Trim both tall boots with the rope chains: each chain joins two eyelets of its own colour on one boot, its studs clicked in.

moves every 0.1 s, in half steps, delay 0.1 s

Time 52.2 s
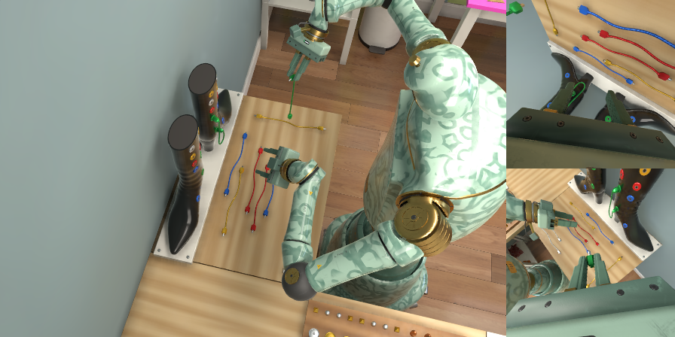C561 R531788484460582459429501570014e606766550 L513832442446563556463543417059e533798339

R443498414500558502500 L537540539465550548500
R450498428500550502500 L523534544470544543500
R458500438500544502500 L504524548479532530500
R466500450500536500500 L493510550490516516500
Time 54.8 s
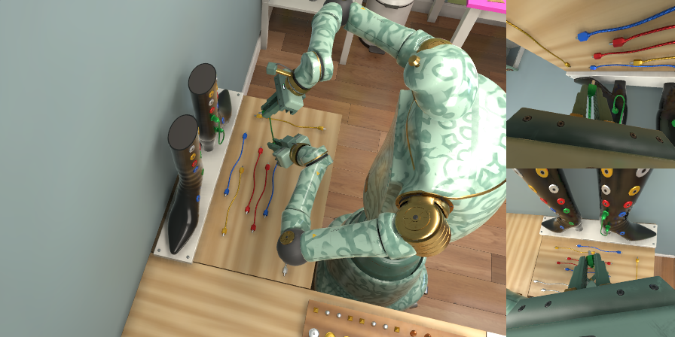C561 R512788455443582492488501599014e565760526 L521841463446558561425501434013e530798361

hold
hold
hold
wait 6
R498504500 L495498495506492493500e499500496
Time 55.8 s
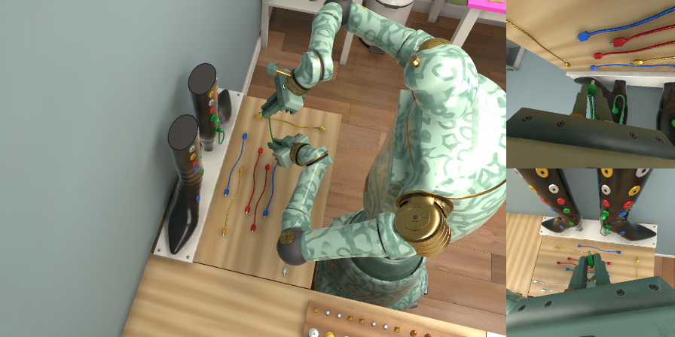C561 R512788455443582492488501599014e565760526 L521841463446558561425501434012e531798361

R496508499500498500500 L488496489512482484500
R492518500500492500500 L476494478521464472500
R487524501500490500500 L468492468529448459500
R483530502500488500500 L463490461539436451500
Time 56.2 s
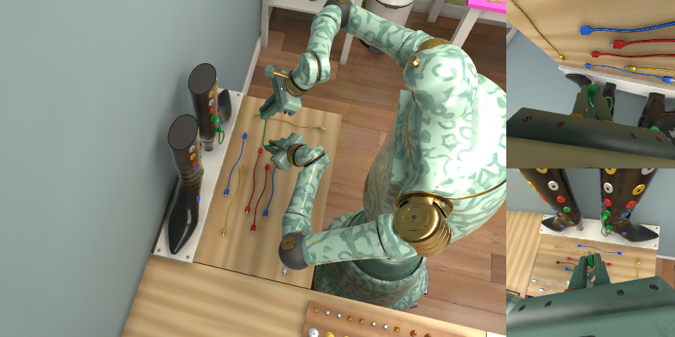C561 R511791455444582490484501599014e566762526 L517840460444560557442521421012e532800358

R481532502500486502500 L460490458542430450500
R483534502500486502500 L458490458544428450500
R483534502500486500500 L458490458545426453500
R483532502500486500500 L460490458545424455500
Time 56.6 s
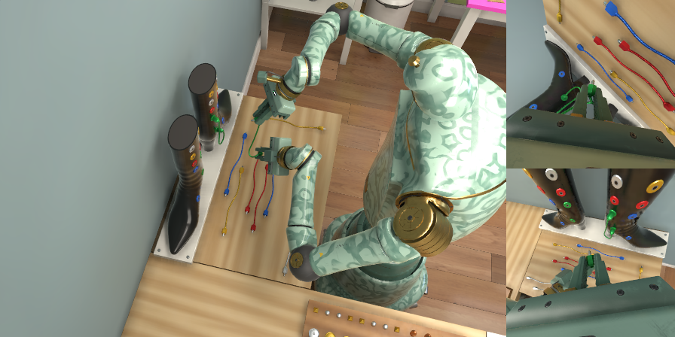C561 R506799456445582484473501596014e568772527 L507837450441567545511562422012e541811353

R483532502500488500500 L461490461546424459500
R483532502500488500500 L461490461545422461500
R484534500500486502500 L462490459545420461500
R482534500500486502500 L463490461547420463500
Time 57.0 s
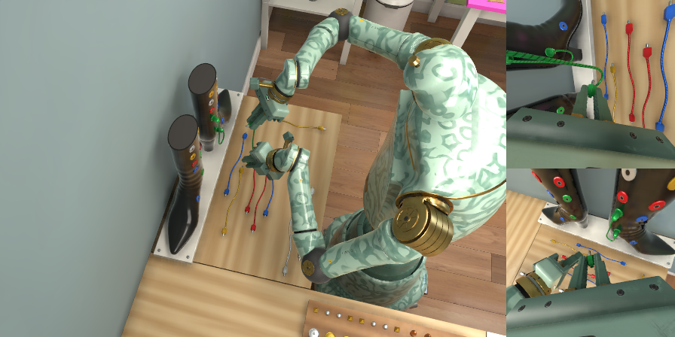C561 R502805456447582479465501594014e570776527 L499836442440572535561570462012e548817355

R481532502500486500500 L463490461548418468500e535522534
R483532502500486500500e508526493 L461488463548418469500
R483532502500486500500 L463488463547418471500
R483532502500488500500 L465490464547416473500
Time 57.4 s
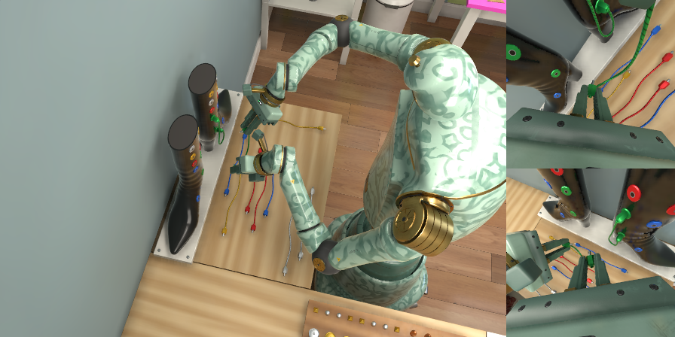C561 R498813456449582473455501589014e571781526 L490834433440577525579551532012e555822362

R485530501500488502500 L463488465546414475500
R488522499500490502500 L463488465544416477500
R492514500500494500500 L464488468544420479500
R496508501 L471488475534436485500
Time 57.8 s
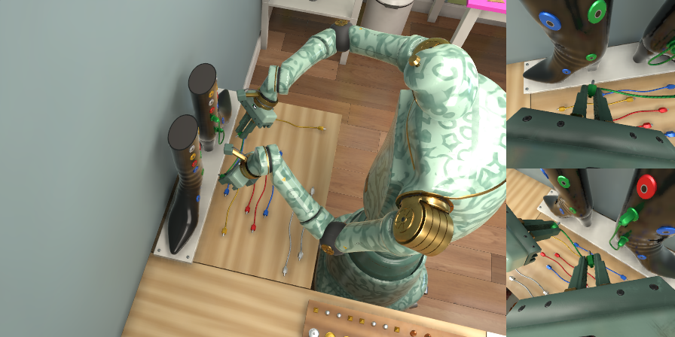C561 R495819457451581469447501585014e572785525 L482832425444581514546516587012e562823376

R500502500 L479490483523454491500e497488532
L490492492511474496500e492494510
L497494497504490501500e493498496
hold
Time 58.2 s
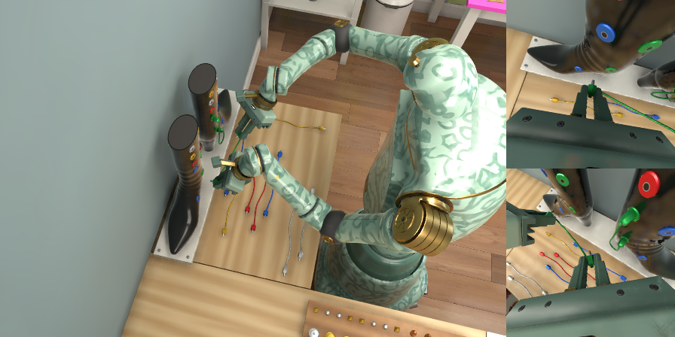C561 R494820457451582469447501585014e572786525 L478831422446583510518500598012e561821383

hold
hold
hold
hold
